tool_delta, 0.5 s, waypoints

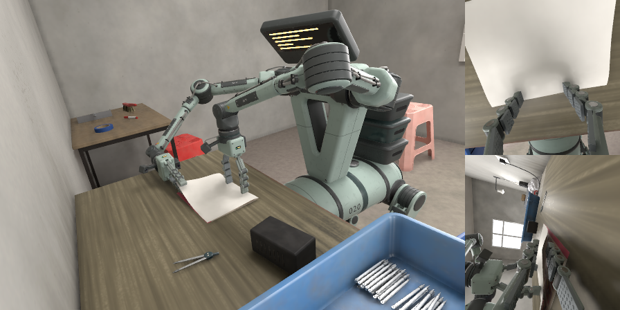R -218 419 817, 53 15 -84, -8 99 13, 16. L -45 438 821, 0 100 0, -54 0 84, 80. Camera 454, -5 38 92, 99 13 0

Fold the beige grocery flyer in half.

R501502460500500500500 L500500502500500500499
